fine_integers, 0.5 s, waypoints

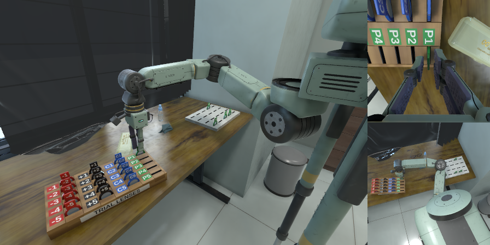R 680 152 76, 0 0 -100, 95 -32 0, 18. Base. Camera 237 523 451, 49 -75 -44, -83 -55 2
67951,15202,7578,25555,18272,-50,1800,0,0,0

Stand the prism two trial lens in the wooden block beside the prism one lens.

68017,12200,10322,25560,18286,55,1800,-4,-29,-1
